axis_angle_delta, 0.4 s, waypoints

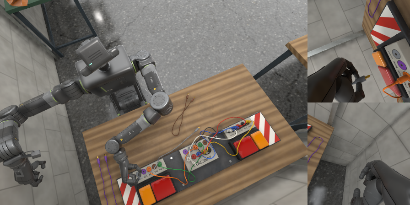R 421 -470 1042, 0 0 -100, 92 -38 0, 15, tips 17 26 107, 17 68 108, 6 43 74, -10 40 66, -22 39 59. L 648 -49 997, 67 65 -35, -68 73 4, 1, tips 17 -35 106, 19 -58 107, 6 -46 63, -10 -44 55, -22 -42 51. Base. Camera 553 95 1781, -30 9 -95, 41 91 -4

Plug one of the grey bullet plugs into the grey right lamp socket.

right position: 0.2 0.0 -0.1; rotation: -0.99 0.12 0.05 0.1; gripper: 1.5; thumb: 0.0 -0.1 0.0; index: 0.0 0.0 0.0; middle: 0.0 0.0 0.0; ring: 0.0 0.0 0.0; little: 0.0 0.0 -0.1
left position: -0.1 -1.8 -6.5; rotation: 0.25 -0.96 0.12 4.0; gripper: 0.0; thumb: 0.1 -1.1 -0.5; index: 0.3 1.3 -0.9; middle: 0.0 0.0 0.0; ring: 0.0 0.0 -0.1; little: 0.1 0.0 0.0
base: 0.0 0.0 0.0
